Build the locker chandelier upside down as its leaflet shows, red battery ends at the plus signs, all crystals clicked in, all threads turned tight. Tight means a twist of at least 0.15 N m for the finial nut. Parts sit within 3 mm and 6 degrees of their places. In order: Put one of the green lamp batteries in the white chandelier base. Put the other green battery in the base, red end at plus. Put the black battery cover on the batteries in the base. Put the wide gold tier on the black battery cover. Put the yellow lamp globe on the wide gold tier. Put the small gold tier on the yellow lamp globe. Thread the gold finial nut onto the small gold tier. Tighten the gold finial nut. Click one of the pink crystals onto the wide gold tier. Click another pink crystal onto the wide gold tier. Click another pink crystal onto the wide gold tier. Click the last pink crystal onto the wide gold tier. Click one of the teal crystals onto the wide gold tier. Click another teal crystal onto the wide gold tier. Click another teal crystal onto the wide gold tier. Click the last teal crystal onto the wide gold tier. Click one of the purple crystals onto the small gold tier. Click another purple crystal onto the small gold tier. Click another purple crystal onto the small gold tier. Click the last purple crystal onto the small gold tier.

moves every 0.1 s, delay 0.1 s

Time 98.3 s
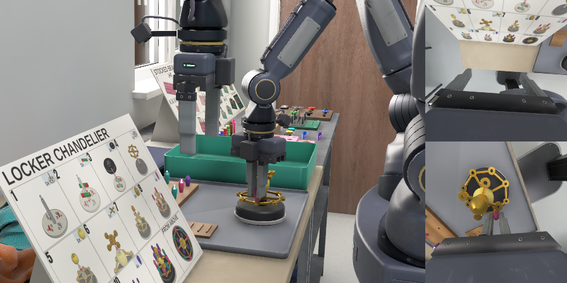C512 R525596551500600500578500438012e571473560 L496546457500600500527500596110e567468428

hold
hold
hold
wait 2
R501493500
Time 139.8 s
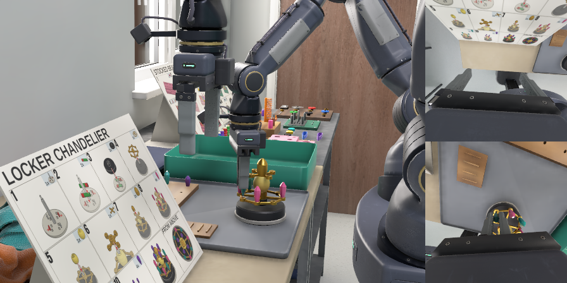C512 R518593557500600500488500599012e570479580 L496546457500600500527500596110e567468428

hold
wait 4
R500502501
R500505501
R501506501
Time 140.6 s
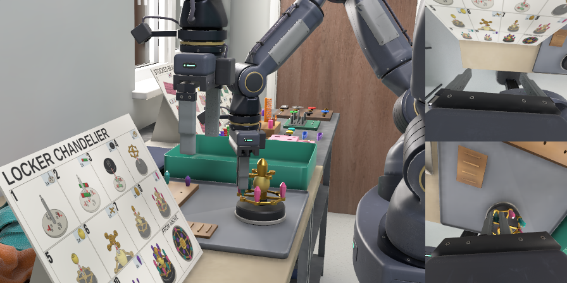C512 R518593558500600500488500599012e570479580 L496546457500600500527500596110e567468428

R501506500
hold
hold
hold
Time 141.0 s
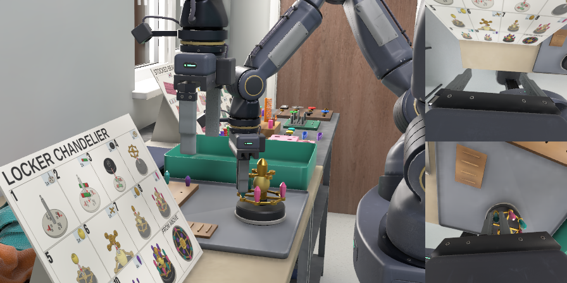C512 R518595558500600500488500599012e568480580 L496546457500600500527500596110e567468428

hold
R501502500
R501504500
R501506500
R501507500
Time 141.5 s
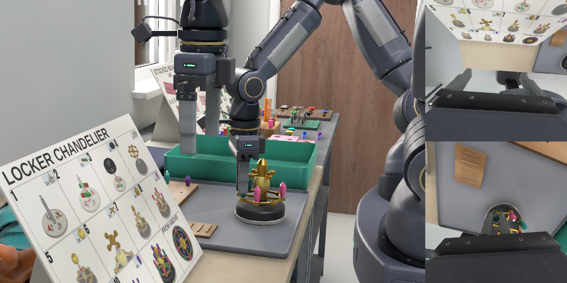C512 R518595558500600500488500599012e568480580 L497546457500600500527500596110e567468428

R501507501
hold
R501504501
R501501501
R501499501
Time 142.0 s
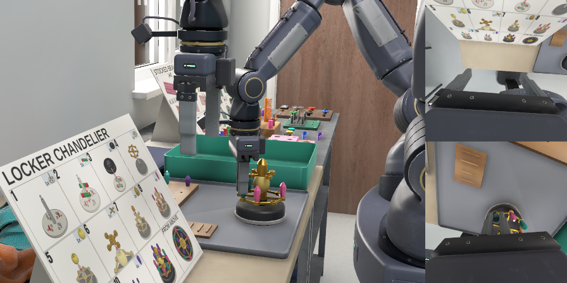C512 R518596558500600500488500599012e568481580 L496546457500600500527500596110e567468428

R501497501
R501496501
hold
hold
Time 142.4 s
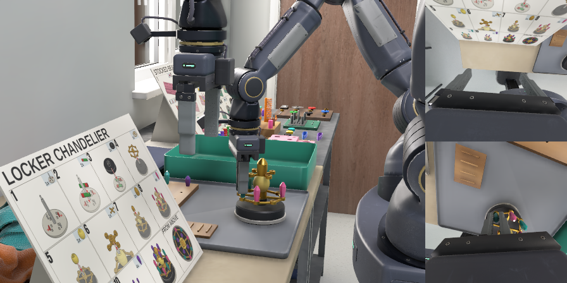C512 R518595558500600500488500599012e568480580 L496546457500600500527500596110e567468428

hold
R500500499
R500501499500500500510
R501501500500500500506
hold
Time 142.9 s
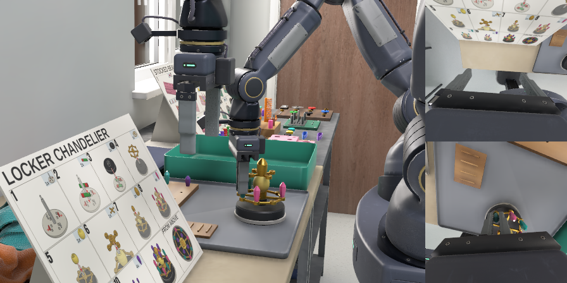C512 R518596558500600500488500599012e568481580 L496546457500600500527500596110e567468428

hold
R501499500
hold
hold
R501500500
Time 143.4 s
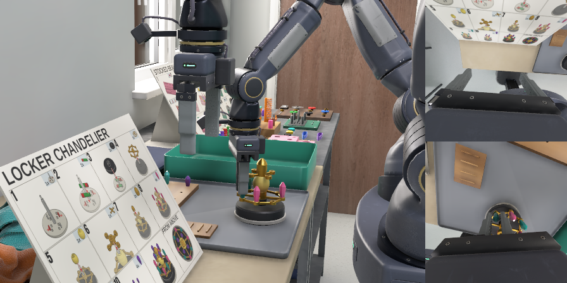C512 R518596558500600500488500599018e568480580 L496546457500600500527500596110e567468428

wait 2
R501492500
R500484501
R496475507
R490473515500500500505
R480483528
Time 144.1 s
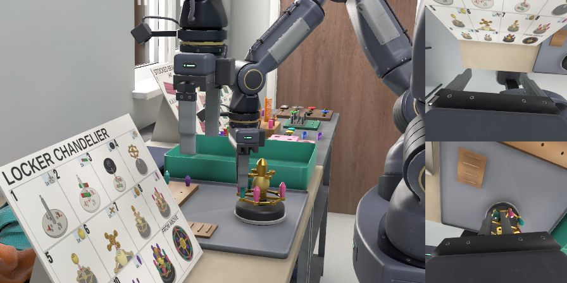C512 R517590559500600500488500599018e571479580 L496546457500600500527500596110e567468428

R473498538e489514516
R468507545
R468508545500499500500
R469507544
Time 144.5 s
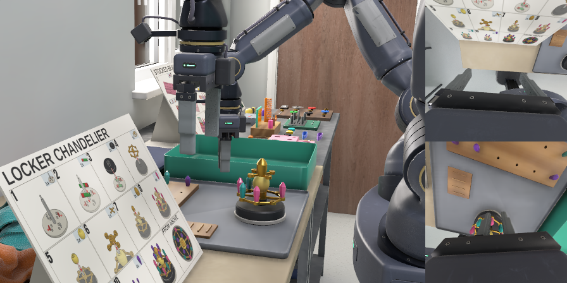C512 R506587572500600500488500599023e569483586 L496546457500600500527500596110e567468428

R469507544
R468507545
R468507544
R468507544
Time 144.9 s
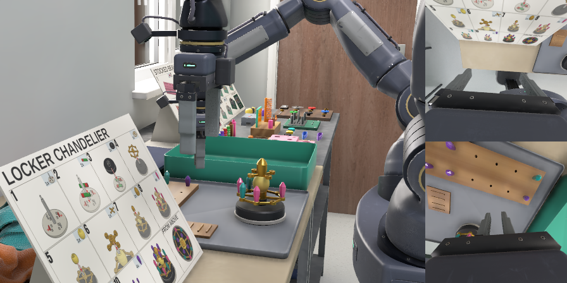C512 R492590590501600499487501599023e561493591 L496546457500600500527500596110e567468428

R469508543
R470508541
R473509537
R483511523
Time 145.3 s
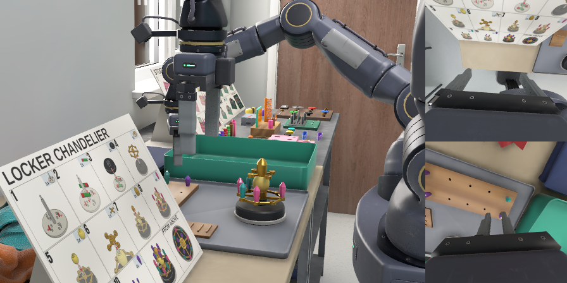C512 R479594608501600499487501599023e551507595 L496546457500600500527500596110e567468428

R494513509
R500509501
hold
hold
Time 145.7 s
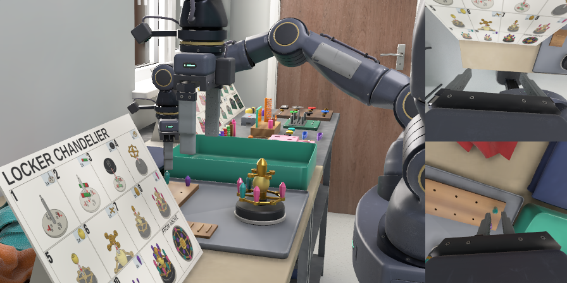C512 R474599614500600500487500599023e546516596 L496546457500600500527500596110e567468428

hold
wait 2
R500498499
hold
R501499499
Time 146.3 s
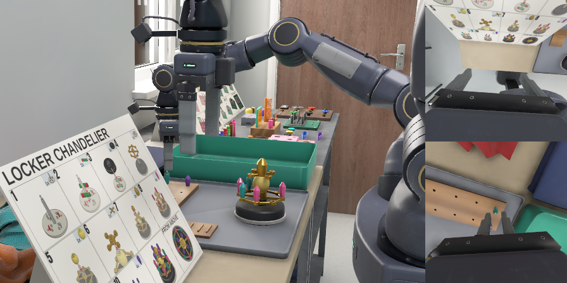C512 R474598614500600500487500599023e546516595 L496546457500600500527500596110e567468428

hold
hold
R501506500
R501513500
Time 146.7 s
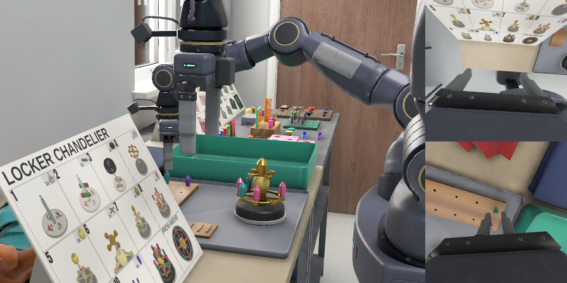C512 R474599613500600500487500599023e547516595 L496546457500600500527500596110e567468428

R501517499
R501515499
R501509499
hold
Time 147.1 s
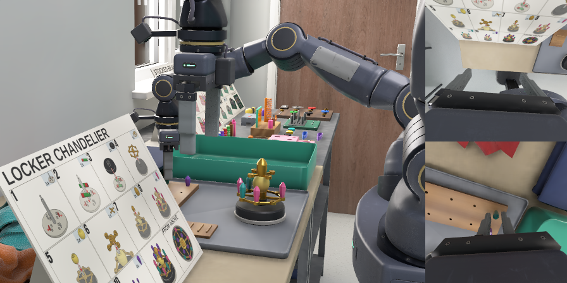C512 R474605613500600500487500599023e545519596 L496546457500600500527500596110e567468428

hold
R501499500500499500477
hold
hold
hold
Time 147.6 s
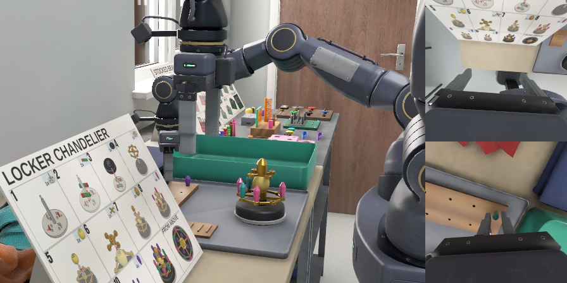C512 R474605613500600500486500599023e545519596 L496546457500600500527500596110e567468428

hold
hold
hold
hold
R501492499
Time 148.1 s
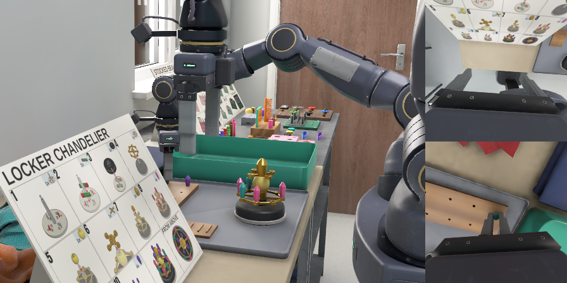C512 R474605613500600500486500599012e545519596 L496546457500600500527500596110e567468428

R502484499
R506471496
R512464492
R524466483500501500500
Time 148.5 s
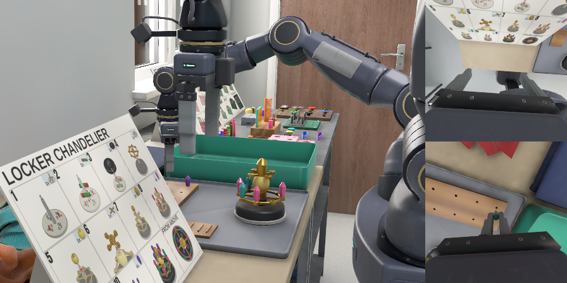C512 R475598612500600500486500599012e547515596 L496546458500600500527500596110e567468428

R535475475
R541480471e534459499
R542480471
R543480470
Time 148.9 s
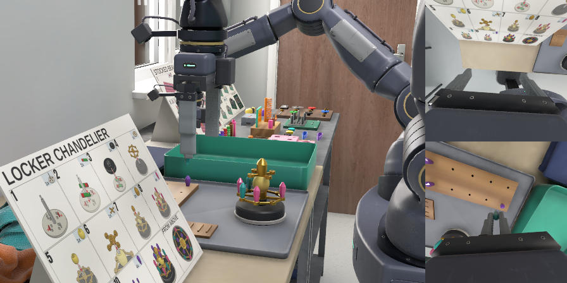C512 R489587603500600500487500599012e558498595 L496546457500600500527500596110e567468428

R543480470
R543480470
R542480471500501500500
R542480471
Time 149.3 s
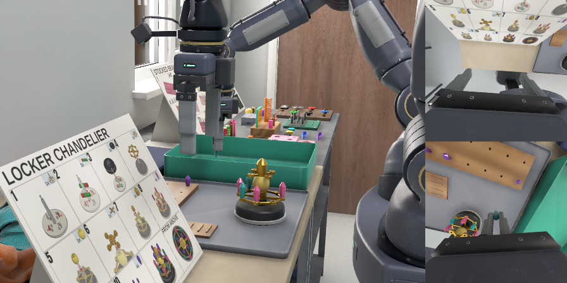C512 R507579592500600500487500599012e574483592 L496546457500600500527500596110e567468428

R541480470
R542480470499501499500
R542482471
R543487470
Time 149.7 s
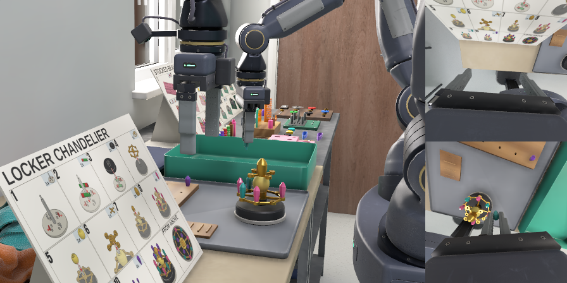C512 R524572580499600500489500599012e590474587 L496546457500600500527500596110e567468428

R541496471
R531516478
R520536486
R509547494
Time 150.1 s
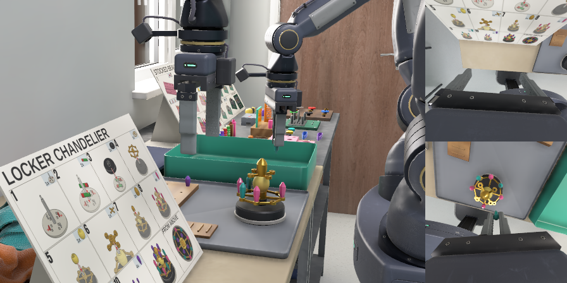C512 R539574570500600500489500599012e602469583 L497546457500600500527500596110e567468428

R504547498
R501534500
R501521499
R501509500
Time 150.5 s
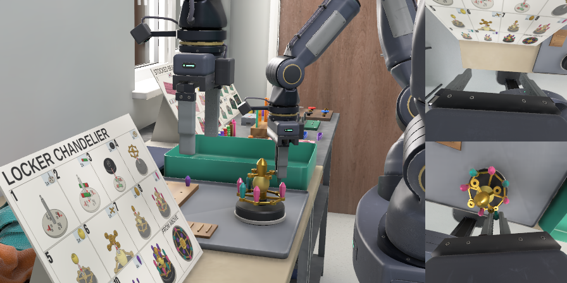C512 R540591570500600500489500599012e590473585 L496546457500600500527500596110e567468428

R501503500
hold
hold
R501502500
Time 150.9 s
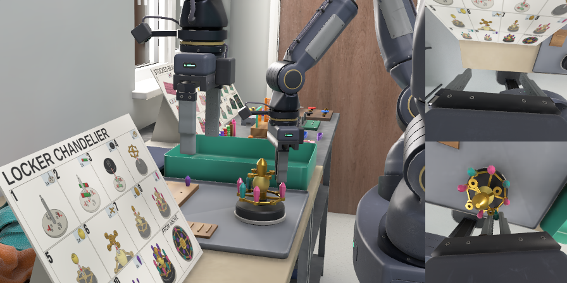C512 R540592570500600500489500599012e588474586 L496546457500600500527500596110e567468428

R501504500
R501506500
R501506500
hold
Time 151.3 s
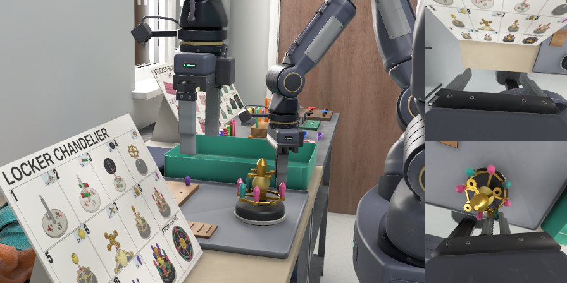C512 R540594570500600500489500599012e587474586 L496546457500600500527500596110e567468428

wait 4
R501500500
hold
hold
hold
R501502500
R501505500
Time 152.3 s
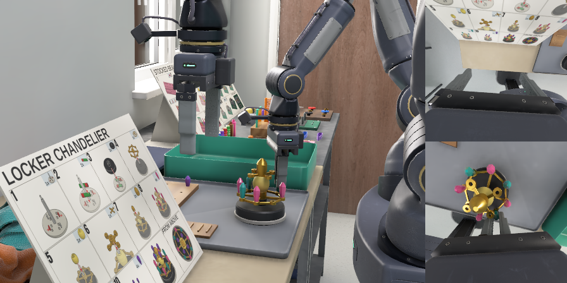C512 R540595570500600500489500599012e586475586 L496546457500600500527500596110e567468428

R501506500
R501507500
hold
hold
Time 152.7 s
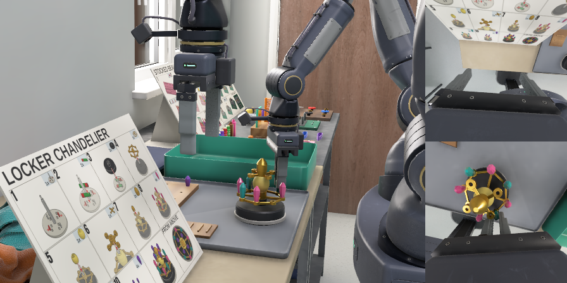C512 R540596569500600500489500599012e585475586 L496546457500600500527500596110e567468428

R501504501
R501501501
R501499501
R501497501
R501496501
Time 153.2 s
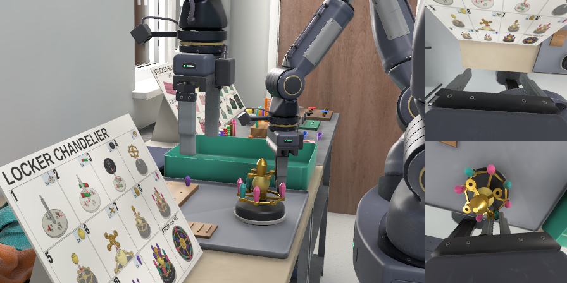C512 R540595570500600500489500599012e585475586 L496546457500600500527500596110e567468428

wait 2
R501498499
hold
R501500500
R501501500500500501510
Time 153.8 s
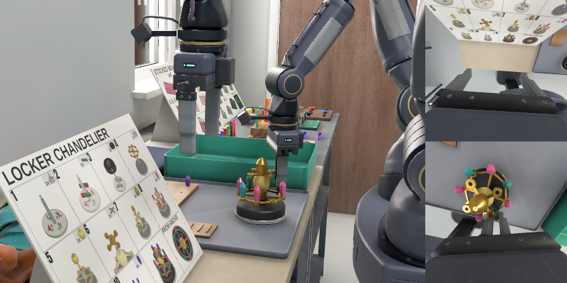C512 R540595570500600500489500599012e586475586 L496546457500600500527500596110e567468428

R501501500500500501506
hold
hold
hold
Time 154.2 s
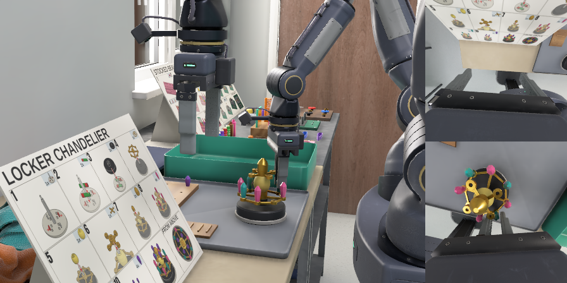C512 R540595570500600500489500599018e586475586 L496546457500600500527500596110e567468428

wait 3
R501491499
R501481499
R500466500
R499454500500501500500
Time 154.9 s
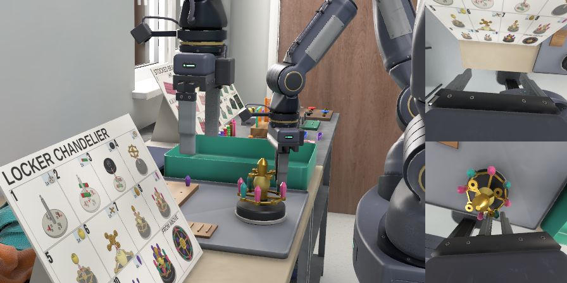C512 R540592570500600500489500599018e589473585 L496546457500600500527500596110e567468428

R489450497500503500500
R477456494500506500500
R461475491500510499500
R450493489500513499505
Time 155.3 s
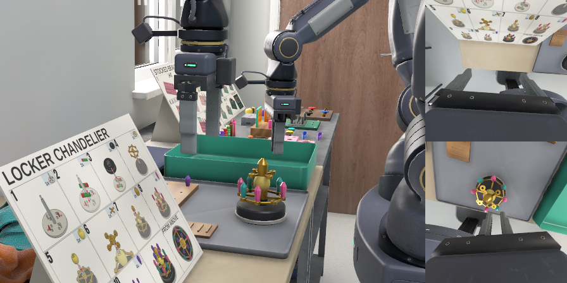C512 R536574568499600500493500600018e599470583 L497546457500600500527500596110e567468428

R445508487500514500500e445517503
R444514487500515501500
R446518487500515501500
R446518488500515500500
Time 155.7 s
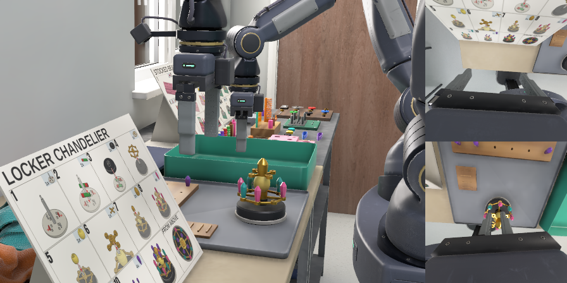C512 R515574563500600500512500599018e579476583 L496546457500600500527500596110e567468428

R446519488500514500500
R446519488500514501500
R447519488500514501500
R447518488500514501500
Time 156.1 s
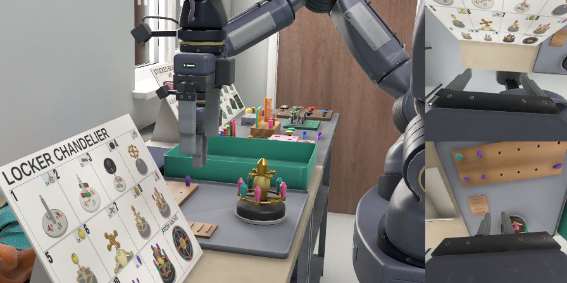C512 R492582557501600500532500595023e558486577 L496546457500600500527500596110e567468428

R446518488500514501500
R447518489500514501500
R449519489500513501500
R452520489500512501500
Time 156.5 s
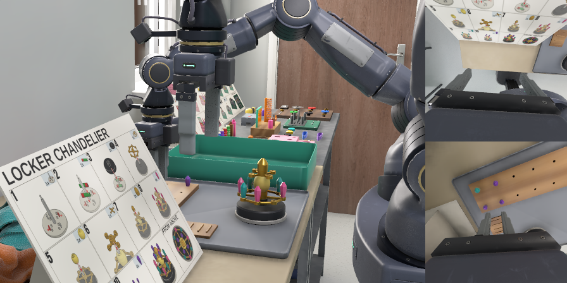C512 R470589551501600500551500586023e541502567 L496546457500600500527500596110e567468428

R470519493501508501500
R487517498501504501500
R497510501
R500504501
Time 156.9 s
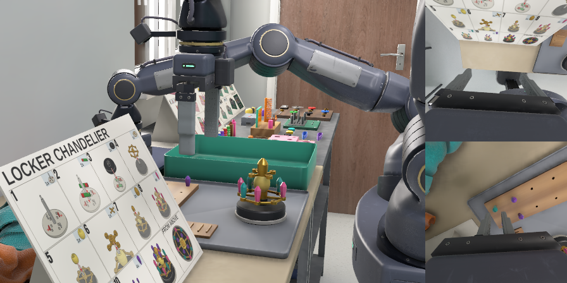C512 R457597548501600500561499579023e531519559 L496546457500600500527500596110e567468428

hold
hold
R501506500500500501500
R501513500
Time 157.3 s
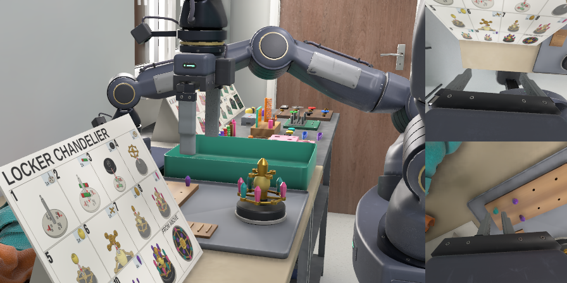C512 R456599548500600500561500579023e531520559 L496546457500600500527500596110e567468428

R501517500
R501515501
R501509501
hold
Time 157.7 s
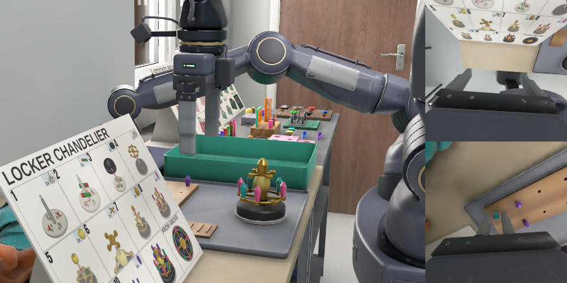C512 R456605548500600500561500579023e530522559 L496546457500600500527500596110e567468428

R501499500
R502499500500500500477
hold
R501499500
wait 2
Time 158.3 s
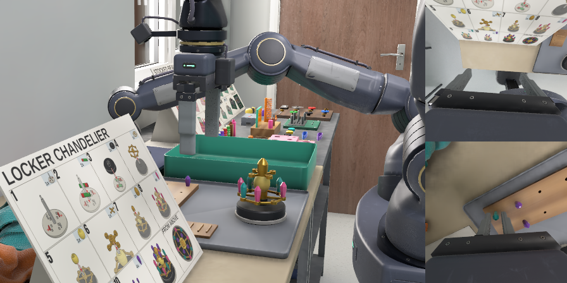C512 R456605548500600500561500579023e530523559 L496546457500600500527500596110e567468428

hold
hold
hold
R501493500
R502484500
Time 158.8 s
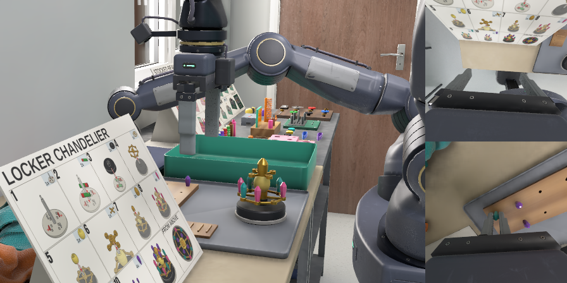C512 R456605548500600500561500579012e530523559 L496546457500600500527500596110e567468428

R507471501
R516464501
R531466502
R544474502e530451520
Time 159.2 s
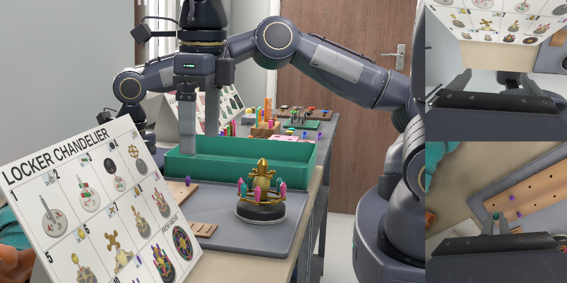C512 R462593548499600501561500579012e536509562 L496546457500600500527500596110e567468428

R551479502
R552480502
R552480502
R552480502
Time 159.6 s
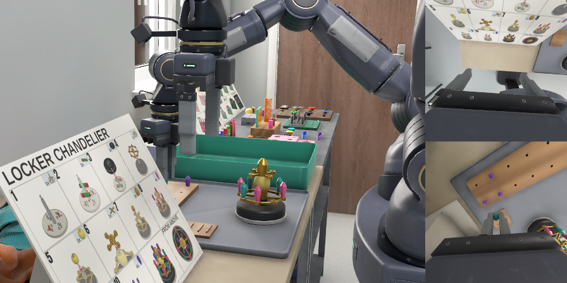C512 R480585549499600500561500579012e547495568 L496546457500600500527500596110e567468428

R553480502
R552481503
R551481503499501499500
R551481502
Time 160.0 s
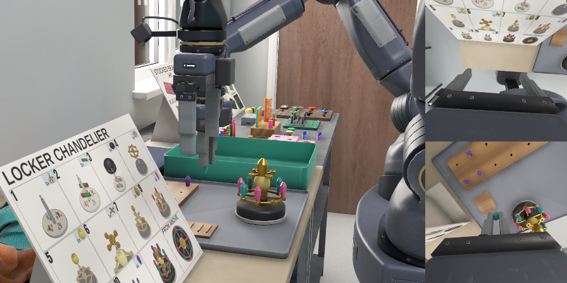C512 R501578551499600500561500579012e563480572 L496546457500600500527500596110e567468428

R552480502
R552481501
R551486501
R549496502
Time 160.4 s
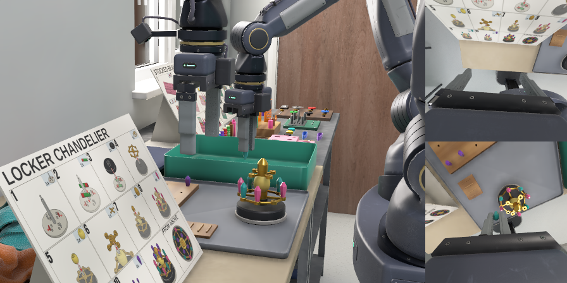C512 R522570552499600500562501579012e583471576 L496546457500600500527500596110e567468428

R538516502
R525536501
R512548500
R505547500
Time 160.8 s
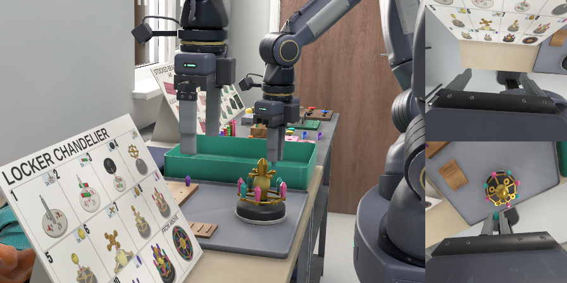C512 R535579553500600500562500579012e591469577 L496546457500600500527500596110e567468428

R501534500
R501521500
R501509500
hold
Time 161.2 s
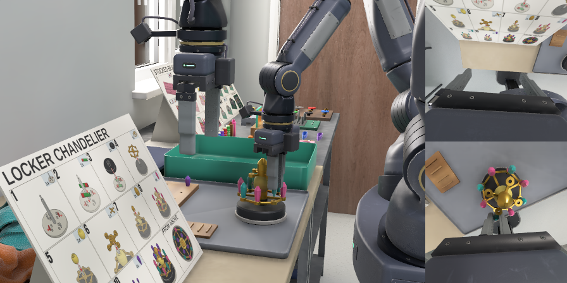C512 R536592553500600500562500579012e580472576 L496546457500600500527500596110e567468428

hold
R501502500
R501505499
R501506499
R501505500
